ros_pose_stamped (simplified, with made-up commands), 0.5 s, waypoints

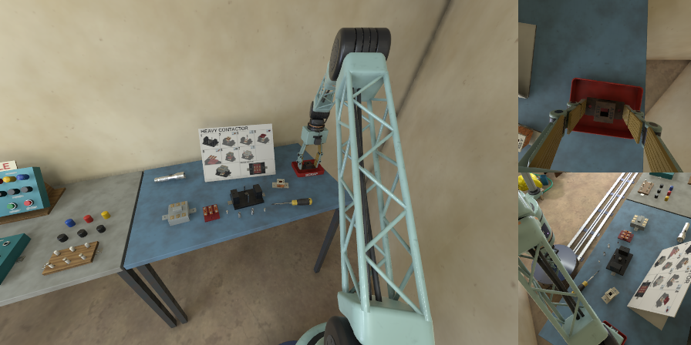R 856 -433 43, 0 1 -100, -16 -99 -1, 91. Base. Head -20 38. Camera 61 180 725, 74 -27 -61, -34 -94 0
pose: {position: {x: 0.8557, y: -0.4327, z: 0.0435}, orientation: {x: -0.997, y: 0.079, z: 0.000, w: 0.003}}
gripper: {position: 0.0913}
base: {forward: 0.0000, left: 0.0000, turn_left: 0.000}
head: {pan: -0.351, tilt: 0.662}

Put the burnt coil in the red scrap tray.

pose: {position: {x: 0.8549, y: -0.4326, z: 0.0270}, orientation: {x: -0.997, y: 0.079, z: -0.002, w: 0.002}}
gripper: {position: 0.0817}
